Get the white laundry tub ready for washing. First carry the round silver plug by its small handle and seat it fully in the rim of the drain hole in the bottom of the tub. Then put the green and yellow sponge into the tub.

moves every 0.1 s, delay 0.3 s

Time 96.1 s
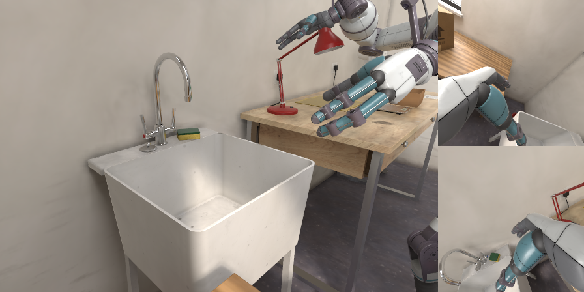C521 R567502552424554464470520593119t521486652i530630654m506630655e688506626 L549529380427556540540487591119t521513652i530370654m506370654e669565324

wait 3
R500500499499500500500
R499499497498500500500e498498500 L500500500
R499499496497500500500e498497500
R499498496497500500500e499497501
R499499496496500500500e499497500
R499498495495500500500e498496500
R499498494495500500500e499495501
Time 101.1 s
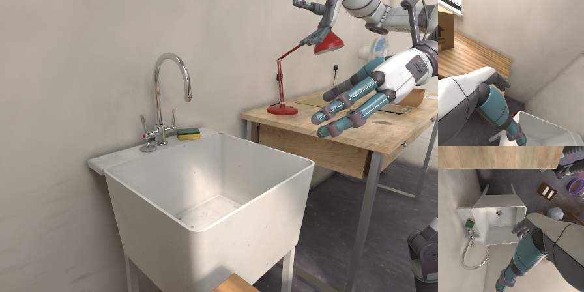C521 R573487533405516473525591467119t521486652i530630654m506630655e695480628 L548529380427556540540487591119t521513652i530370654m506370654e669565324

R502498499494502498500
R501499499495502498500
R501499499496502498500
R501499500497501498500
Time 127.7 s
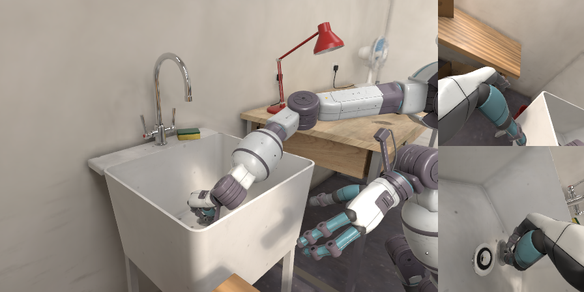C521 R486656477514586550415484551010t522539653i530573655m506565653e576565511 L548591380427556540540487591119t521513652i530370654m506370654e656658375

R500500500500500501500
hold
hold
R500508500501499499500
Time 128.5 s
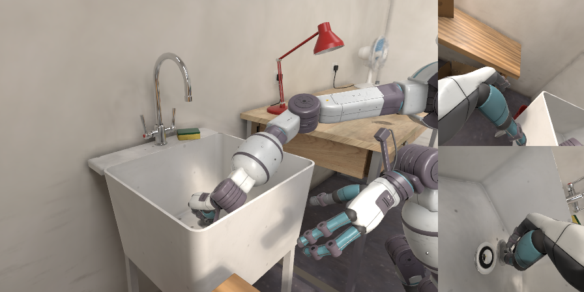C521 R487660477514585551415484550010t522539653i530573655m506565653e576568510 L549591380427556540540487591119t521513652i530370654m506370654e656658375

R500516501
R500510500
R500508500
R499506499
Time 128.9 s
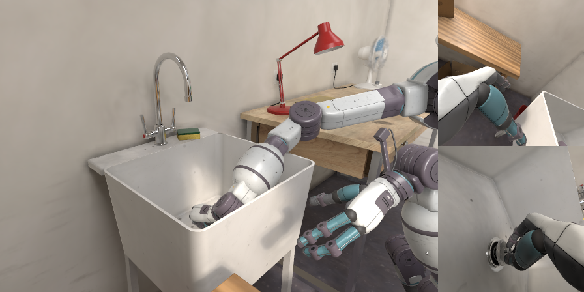C521 R487669477513583555412484545010t522539653i530573655m506565653e577573507 L549591380427556540540487591119t521513652i530370654m506370654e656658375

R499505498
R499504498
hold
hold
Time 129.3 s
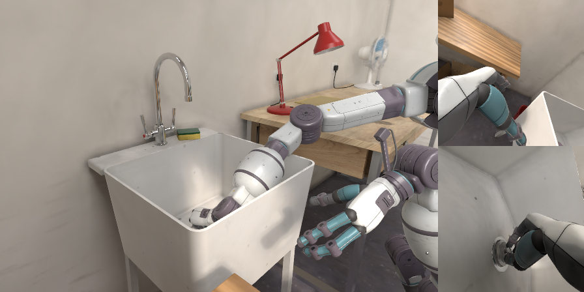C521 R486672477513583554412484545010t521539653i530573655m506565653e578576505 L549591380427556540540487591119t521513652i530370654m506370654e656658375

R500501500t503508498i500491497
Rt501503500i500497499
R500500500t500499500i500501500
R500498499m500501500
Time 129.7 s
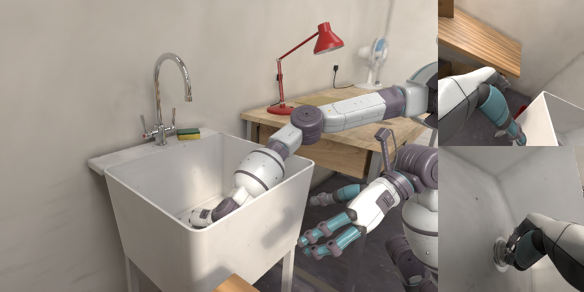C521 R486672477513583554412484545010t521539653i530573655m506565653e578576505 L549591380427556540540487591119t521513652i530370654m506370654e656658375

R500494500t500499500i500501500m500502500
R500489500t500499500m500502500
R500481500t500497500i500503500m500504500e497485505
R500475500t500494500i500507500m500509501e496481507
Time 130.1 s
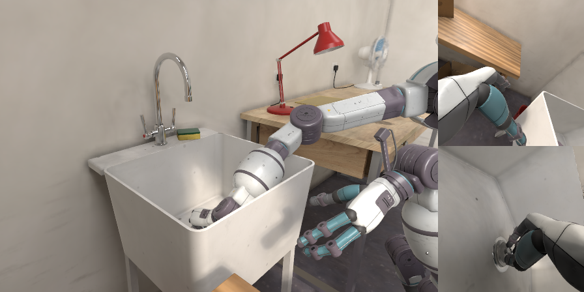C521 R486671476513583554412484545013t520537653i530575655m506566653e578575506 L548591380427556540540487591119t521513652i530370654m506370654e656658376

R500471501t501491500i500509499m500516501e495479508
R501474500t501490500i500510499m500516501
R500482500t501489500i500510500m500515501
R500493500t500489500i500511500m500513501
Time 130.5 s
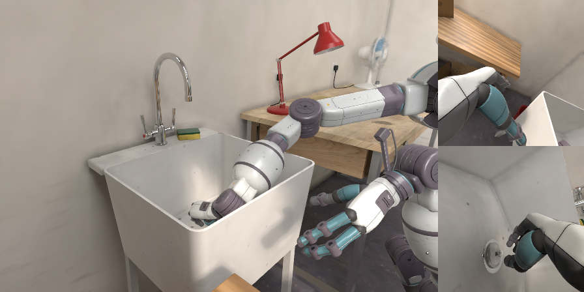C521 R486662477513583554412484545026t521532653i530581655m506576654e576568509 L549591380427556540540487591119t521513652i530370654m506370654e656658376

Rt500489500i500511500m500512500
Rt500489500i500511500m500512500
Rt500489500i500511500m500511500
Rt500488500i500511500m500511500
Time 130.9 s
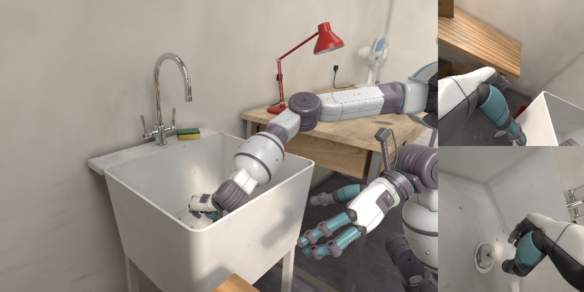C521 R486657477513583554412484545055t521519653i530594655m506594655e576565510 L549591380427556540540487591119t521513652i530370654m506370654e656658376

Rt500490500i500510500m500510500
Rt500494500
Rt500499500
R503495504499503501500
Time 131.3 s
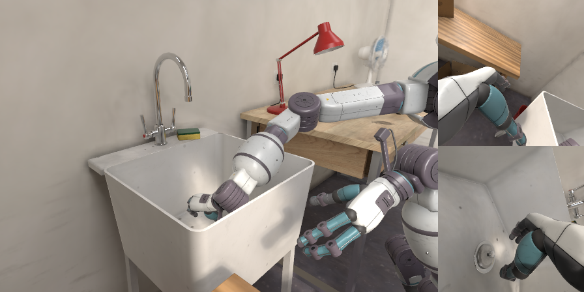C521 R486657477513583554412484545083t521505653i530608655m506608655e576565510 L549591380427556540540487591119t521513652i530370654m506370654e656658376

R507487510498506502500
R511477519496510504500
R515470524495514505500
R518464528494516506500e501476537
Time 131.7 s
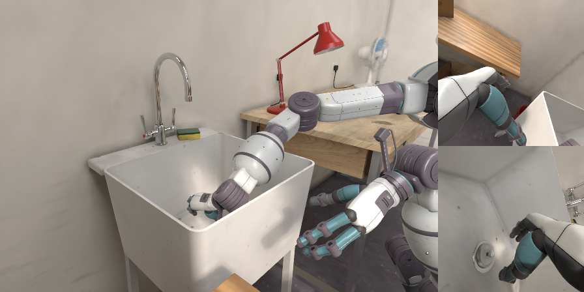C521 R488654479514584552415483550087t521504653i530611655m506611655e576563513 L548591380427556540540487591119t521513652i530370654m506370654e656658376

R519463529494517506500
R518462530494517506500
R518464529494517505500
R517465528494518505500e508480533
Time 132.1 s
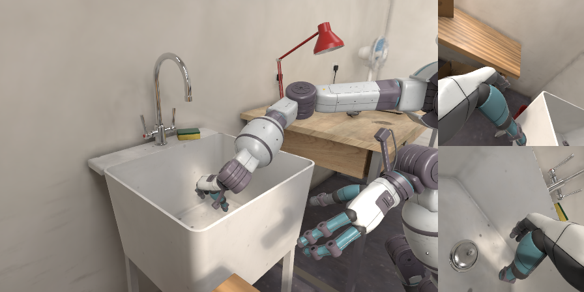C521 R495641489516589542428481567087t521504653i530611655m506611655e577554529 L549591380427556540540487591119t521513652i530370654m506370654e656658376

R515466528494518505500e508471528
R514466526495517507500e508461522
R513467525496516508500e510458520
R512468524497516510500e511460518
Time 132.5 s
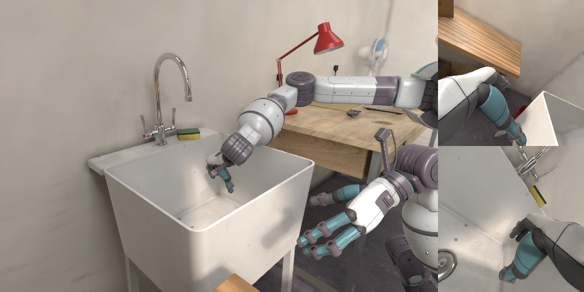C521 R502625502516595528452483586087t521504653i530611655m506611655e580545544 L548591380427556540540487591119t521513652i530370654m506370654e656658376

R511470524497516510500e511466517
R510471522498516510500e511469515
R509472522498516511500e511476515
R506473521498515511500e511482516
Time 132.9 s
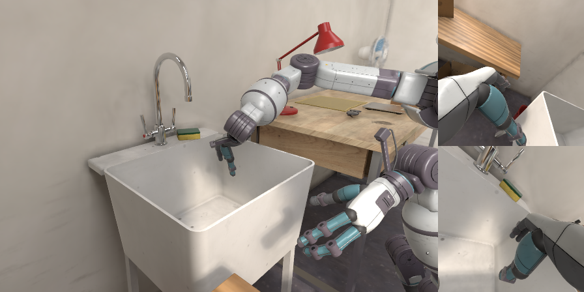C521 R507612512506598520475482595087t521504653i530611655m506611655e584529553 L549591380427556540540487591119t521513652i530370654m506370654e656658376

R504474521498515511500
R500475520499515511500
R495476520499515511500
R490478520498515511500
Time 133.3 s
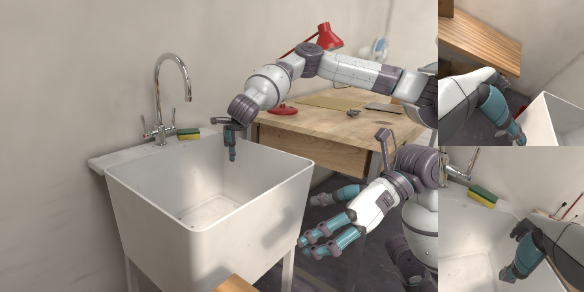C521 R509602519495598517497482598087t521504653i530611655m506611655e589521560 L549591380427556540540487591119t521513652i530370654m506370654e656658375

R486479519498514511500
R477478521498505508500e505493505
R467475524497493506500e509488510
R460475525497486505500e509490511
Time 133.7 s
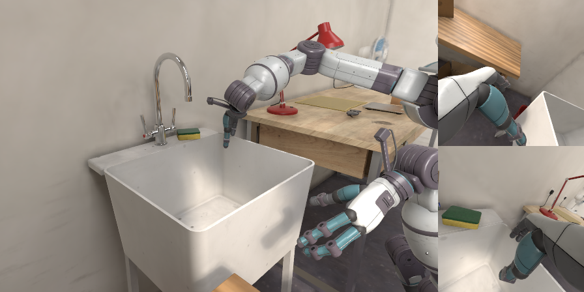C521 R505593527483597517520487597087t521504653i530611655m506611655e592520564 L549591380427556540540487591119t521513652i530370654m506370654e656658375

R457478524497485505500e506494508
R456484521498486504500e501503504
R455484518498488504500e498508501
R463490515499491504500e498507499
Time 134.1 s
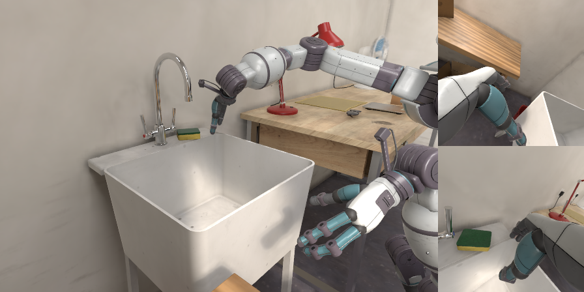C521 R489583537474596509507492599087t521504653i530611655m506611655e595516567 L549591380427556540540487591119t521513652i530370654m506370654e657658376

R473492510499493504500
R486494505
R495497501
hold
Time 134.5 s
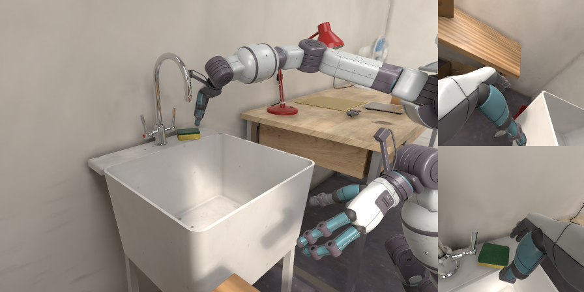C521 R473578543470595503495495600087t521504653i530611655m506611655e594518567 L548591380427556540540487591119t521513652i530370654m506370654e656658376

hold
R498511500
R495521501
R493532502
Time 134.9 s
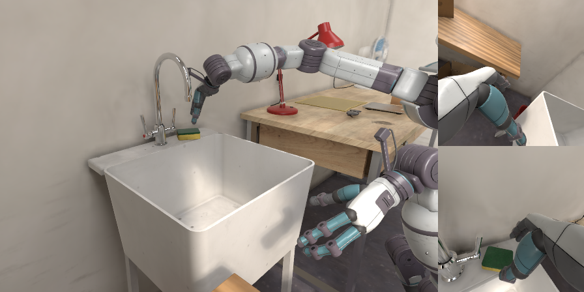C521 R472577544469595503493495600087t521504653i530611655m506611655e594518567 L549591380427556540540487591119t521513652i530370654m506370654e656658375

R492536502e493515495
R494531501
R496520500
R498510501
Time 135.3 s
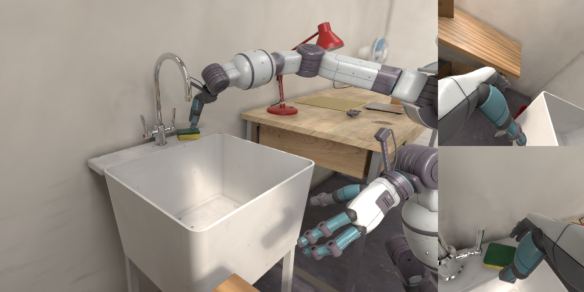C521 R469589544469595503493495600087t521504653i530611655m506611655e591524565 L548591380427556540540487591119t521513652i530370654m506370654e656658375

hold
hold
hold
hold
